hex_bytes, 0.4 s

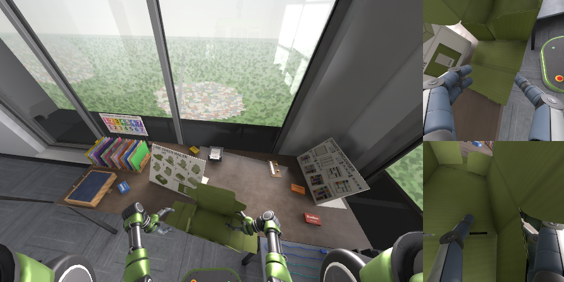R 120 936 311, -76 39 51, 36 -41 84, 61, tips 0 -46 154, 12 40 145, -12 24 147. L -243 915 293, 64 66 39, 1 50 -86, 73, tips 0 46 145, 12 -45 147, -12 -44 147. Base. Camera 974, 0 68 73, 100 0 0

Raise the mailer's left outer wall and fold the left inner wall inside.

8008008008008008008018008008008008008008008008006BA93185F9F978F66D6B8800800800800800800800800800800800800
